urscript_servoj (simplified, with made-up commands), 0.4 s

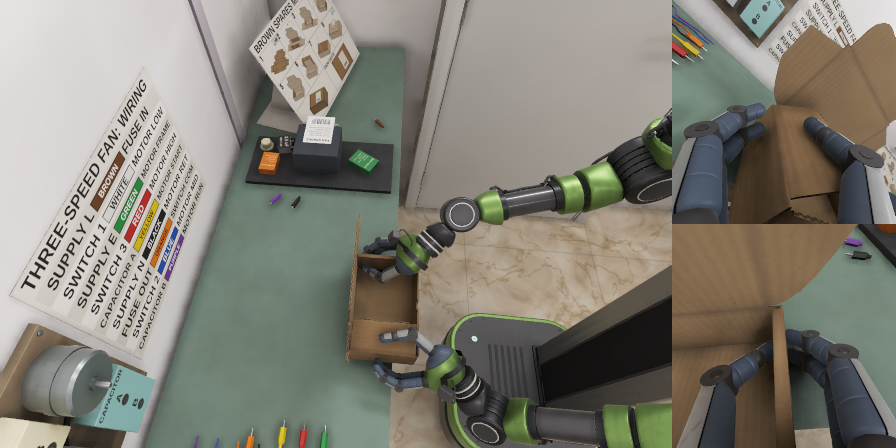R joints -11 -9 88 58 -35 44, 563 -97 886, 82 -3 -58, -1 -100 4, 3, tips 0 -13 143, 12 8 146, -12 8 146. L joints -6 -7 57 148 -76 -32, 516 119 932, 99 -13 7, -14 -74 65, 40, tips 0 30 146, 12 -28 146, -12 -27 146. Torso joints 756. Base. Camera 559 306 1706, 9 -52 -85, -99 -12 -4
right: servoj([-0.1941, -0.1565, 1.5279, 1.0057, -0.6179, 0.7609])
right: rq_move(248)
right: set_thumb([0.000, -0.013, 0.143])
right: set_index([0.012, 0.008, 0.146])
right: set_middle([-0.012, 0.008, 0.146])
left: servoj([-0.0961, -0.1242, 0.9874, 2.5916, -1.3269, -0.5566])
left: rq_move(173)
left: set_thumb([0.000, 0.030, 0.146])
left: set_index([0.012, -0.028, 0.146])
left: set_middle([-0.012, -0.027, 0.146])
set_torso([0.756])
set_base([0.000, 0.000, 0.0000])

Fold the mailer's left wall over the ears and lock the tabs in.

right: servoj([-0.2055, -0.1595, 1.4862, 1.0787, -0.5722, 0.6658])
right: rq_move(255)
right: set_thumb([0.000, 0.008, 0.134])
right: set_index([0.012, -0.009, 0.138])
right: set_middle([-0.012, -0.011, 0.137])
left: servoj([-0.1196, -0.2030, 1.2614, 2.3045, -0.8481, -0.4286])
left: rq_move(170)
left: set_thumb([0.000, 0.031, 0.146])
left: set_index([0.012, -0.028, 0.147])
left: set_middle([-0.012, -0.028, 0.147])
set_torso([0.755])
